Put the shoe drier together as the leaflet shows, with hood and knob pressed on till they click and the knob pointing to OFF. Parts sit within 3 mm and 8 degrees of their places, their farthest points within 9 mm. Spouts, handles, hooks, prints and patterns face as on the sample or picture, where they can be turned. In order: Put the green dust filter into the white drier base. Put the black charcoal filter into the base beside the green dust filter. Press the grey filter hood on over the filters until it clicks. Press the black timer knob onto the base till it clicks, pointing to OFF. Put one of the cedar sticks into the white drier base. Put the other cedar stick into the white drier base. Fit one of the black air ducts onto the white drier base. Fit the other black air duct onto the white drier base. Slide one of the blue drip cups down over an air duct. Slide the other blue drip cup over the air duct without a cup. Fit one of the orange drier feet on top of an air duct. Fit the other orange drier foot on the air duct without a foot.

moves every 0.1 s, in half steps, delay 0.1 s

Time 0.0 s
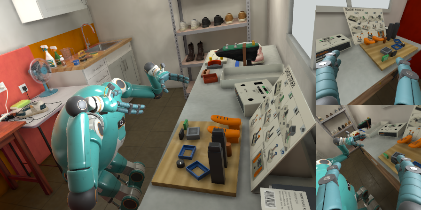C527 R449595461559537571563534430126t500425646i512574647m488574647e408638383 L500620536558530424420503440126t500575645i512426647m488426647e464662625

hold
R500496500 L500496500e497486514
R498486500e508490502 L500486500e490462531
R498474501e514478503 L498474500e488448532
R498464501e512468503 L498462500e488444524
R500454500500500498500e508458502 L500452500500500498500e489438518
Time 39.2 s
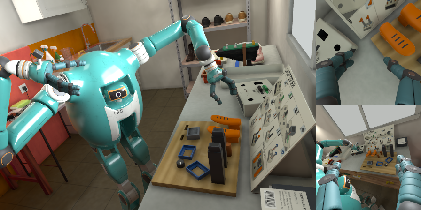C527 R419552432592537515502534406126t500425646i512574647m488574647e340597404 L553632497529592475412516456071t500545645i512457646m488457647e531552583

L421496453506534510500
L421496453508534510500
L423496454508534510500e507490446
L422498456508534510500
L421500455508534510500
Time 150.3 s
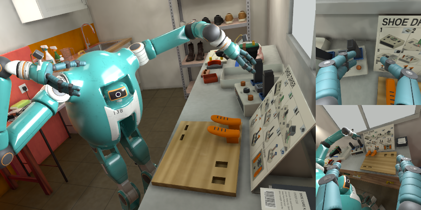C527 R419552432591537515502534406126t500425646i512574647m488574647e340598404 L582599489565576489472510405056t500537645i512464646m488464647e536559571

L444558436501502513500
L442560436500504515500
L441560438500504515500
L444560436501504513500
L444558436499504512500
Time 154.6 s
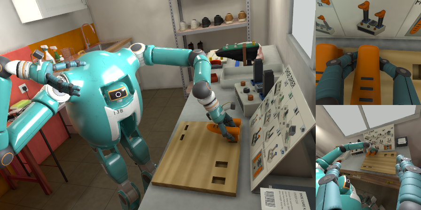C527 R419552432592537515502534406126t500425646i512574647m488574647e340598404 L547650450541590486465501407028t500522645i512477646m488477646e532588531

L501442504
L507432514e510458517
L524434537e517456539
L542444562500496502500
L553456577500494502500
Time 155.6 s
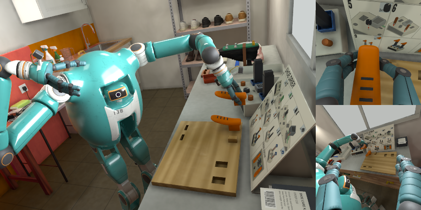C527 R419552432592537515502534406126t500425646i512574647m488574647e340598404 L565625477541590488470501405028t500522645i512477646m488477646e538572556

L555470584500494500500
L553470584502494500500
L553470584502494500500
L556472582500494500500
L555470584500494502500
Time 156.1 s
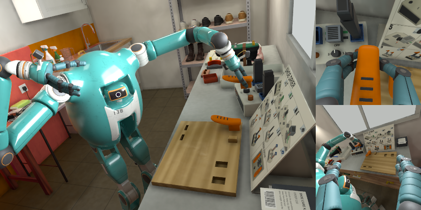C527 R419552432592537515502534406126t500425646i512574647m488574647e340598404 L580617500541591491475501403028t500522645i512477646m488477646e536566575

L555470586501494502500
L556470582502494500500
L556470582500494500500
L553470584500494500500
L553472584500494500500
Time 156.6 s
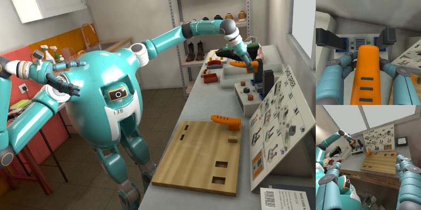C527 R419552432592537515502534406126t500425646i512574647m488574647e340598404 L595609523541591493481501402028t500522645i512477646m488477646e531561588

L555472584500494500500
L554474582500494500500
L549478574502494500500e491488510
L542488564502496500500
L528498544
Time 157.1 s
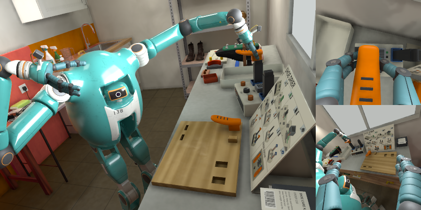C527 R419552432592537515502534406126t500425646i512574647m488574647e340598404 L609603544541591496486502401028t500522645i512477646m488477646e528558594

L516510527500498500500
L507506512
hold
hold
hold
hold
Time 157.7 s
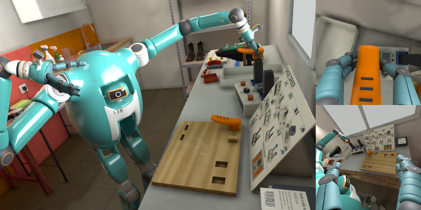C527 R419552432592537515502534406126t500425646i512574647m488574647e340598405 L612604549541591496487502401028t500522645i512477646m488477646e528557595

L500502498501498504500
L501506496502496507500
L501512496503496505500
L500514498
L500518500501500502500
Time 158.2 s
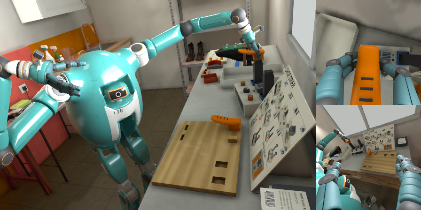C527 R419552432592537515502534406126t500425646i512574647m488574647e340598405 L612605549538592498489502401028t500522645i512477646m488477646e529558593

L500520500
L500524500
L500530500
L500532500
L500532500
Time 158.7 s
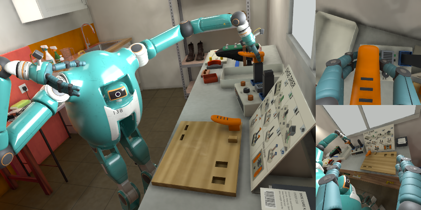C527 R419552432592537515502534406126t500425646i512574647m488574647e340598405 L612609549538592498489503401028t500522644i512477646m488477646e529559593

L500528498
L500526498
hold
hold
L500520500
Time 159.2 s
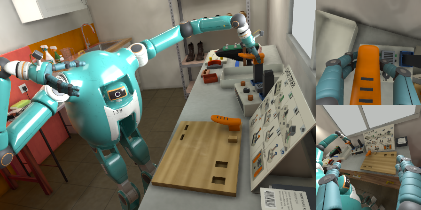C527 R419552432592537515502534406126t500425646i512574647m488574647e340598405 L612611549539592498489503401028t500522644i512477646m488477646e529560593

L500514500
L500508498
L500504498500500502500
hold
hold
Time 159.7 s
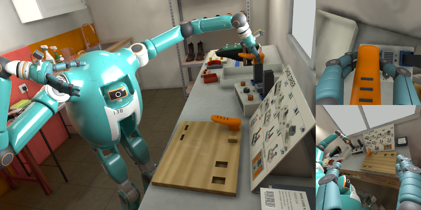C527 R419552432592537515502534406126t500425646i512574647m488574647e340598405 L612611549538593499489503401028t500522644i512477646m488477646e529560593

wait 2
Lt500486495i500512497m500512497
Lt500499500i500501500m500501500
Lt500501500i500499500m500499500
Lt500502500i500497500m500497500
Lt500503500i500497500m500497500
Lt500508500i500492500m500492500
Lt500510500i500491500m500491500
Li500493500m500493500
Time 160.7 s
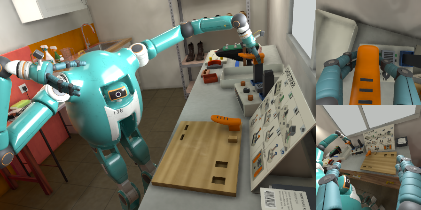C527 R419552432592537515502534406126t500425646i512574647m488574647e340598405 L612611549537593498489503401038t500527645i512472646m488472647e529560593

hold
hold
L500492500t500501500
L498474501
L496456501t500501501
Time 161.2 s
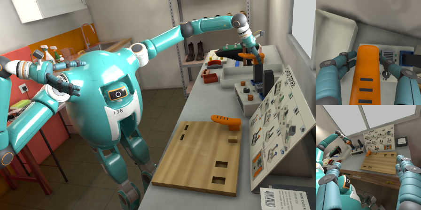C527 R419552432592537515502534406126t500425646i512574647m488574647e340598405 L612611549537593498489503401052t500535645i512466646m488465647e529560592

L496444501
L498434501t500502500i500498500m500499500
L498422501t500501500
L490422489
L477426467500502498500m500499500
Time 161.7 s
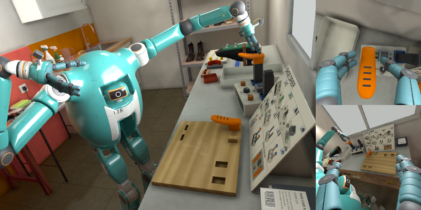C527 R419552432592537515502534406126t500425646i512574647m488574647e340598405 L611595549537593498489503401055t500537645i512465646m488465646e529556591

L462458445500506498500
L450502430500508498500
L445536424500508498500
L443552424498506500500
L442558426498506500500
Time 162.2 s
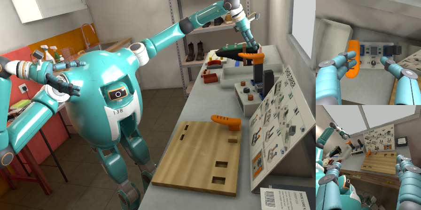C527 R419552432592537515502534406126t500425646i512574647m488574647e340598405 L601588534539592497484503401056t500537645i512464646m488464646e530555589

L444558426498508500500e507508489
L445558424500508500500
L447556425500508500500
L447556425498508500500
L444556426498508500500
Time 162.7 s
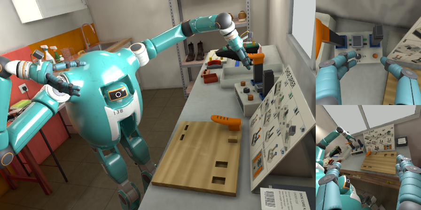C527 R419552432592537515502534406126t500425646i512574647m488574647e340598404 L587602516540592494479503402056t500537645i512464646m488464646e532559585

L444556426498508500500
L444556426498508500500
L445558424498506500500
L445558424499506498500
L444558426499508498500e511528441
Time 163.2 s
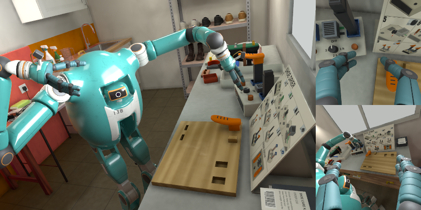C527 R419552432592537515502534406126t500425646i512574647m488574647e340598404 L571619494540591489471501404056t500537645i512464646m488464646e536566574

L446558427498508500500
L451556432498508500500
L456552439
L466546456500504500500
L480538474
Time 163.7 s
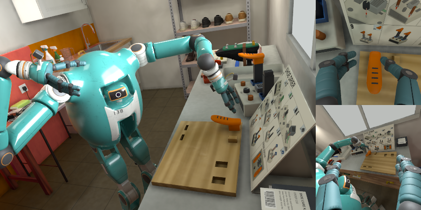C527 R419552432592537515502534406126t500425646i512574647m488574647e340598404 L557634475540591486465501406056t500537645i512464646m488464646e538575557

L491526487500502500500
hold
hold
hold
hold
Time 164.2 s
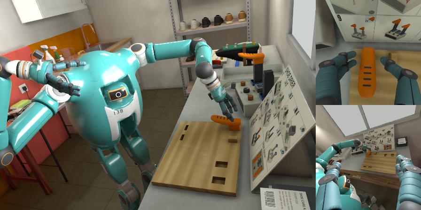C527 R419552432592537515502534406126t500425646i512574647m488574647e340598404 L554640471540591485464501407056t500537645i512464646m488464646e538578553

hold
L500514500
L500528500499500498500
L502536499
L502538499
L502538499t500495500i500504500m500504500
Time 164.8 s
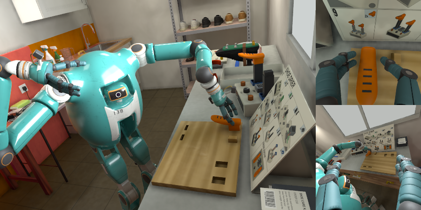C527 R419552432592537515502534406126t500425646i512574647m488574647e340598404 L554645471541590485464501407056t500537645i512464646m488464646e538581553

L502536499t500498500i500502500m500502500
L502532499t500493499i500505500m500505500
L502526500t500501500i500500501m500499500
L500514500m500499500
Li500499500
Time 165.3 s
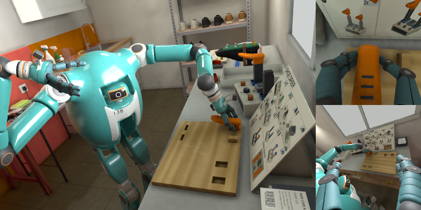C527 R419552432592537515502534406126t500425646i512574647m488574647e340598404 L555654471541590485464501407049t500533645i512467647m488467647e537586552

Lt500501500
Lt500496500i500505500m500504500
Lt500488500i500512500m500512500
Lt500488500i500512500m500512500
Lt500488500i500511500m500512500
Lt500494498i500505498m500505499
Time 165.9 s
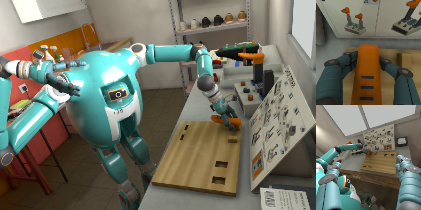C527 R419552432592537515502534406126t500425646i512574647m488574647e340598404 L554654471541590485464501407034t500526646i512475647m488475647e537586552

Lt500484494i500513496m500512496
Lt500474487i500521491m500520492
Lt500472487i500522492m500521492
L500498500t500471487i500524491m500523491
L500486500t500472487
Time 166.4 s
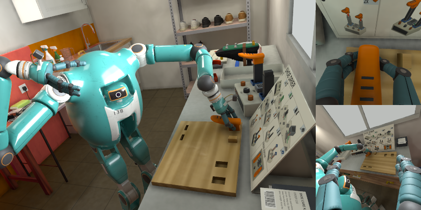C527 R419552432592537515502534406126t500425646i512574647m488574647e340598404 L555654471541590485464501407028t500522645i512477646m488477646e537586552

L500472500
L500460500
L500456502
L500442500
L501430502
